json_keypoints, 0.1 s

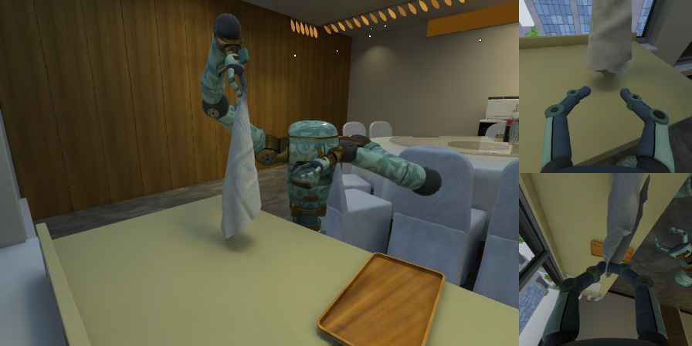R 420 -231 1185, 35 20 -91, -84 49 -22, 0, tips 0 -3 95, 0 5 93. L 348 -79 969, 40 -86 -30, -91 -42 0, 30, tips 0 21 96, 0 -20 97. Camera 1083 -163 1152, -97 -4 -24, -3 100 -1
{"right": {"points": [377.5, -255.0, 1294.9, 428.1, -235.8, 1187.3, 411.3, -226.0, 1183.0], "thumb": [0.0, -2.9, 94.7], "index": [0.0, 4.9, 93.1]}, "left": {"points": [299.1, 24.6, 1005.8, 324.8, -89.5, 969.3, 370.3, -68.3, 969.4], "thumb": [0.0, 20.8, 96.2], "index": [0.0, -20.3, 97.1]}}

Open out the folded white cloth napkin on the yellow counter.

{"right": {"thumb": [0.0, 29.3, 60.4], "index": [0.0, -30.9, 47.1]}, "left": {"points": [299.1, 24.5, 1005.8, 324.7, -89.6, 969.3, 370.3, -68.4, 969.4], "index": [0.0, -20.4, 97.1]}}
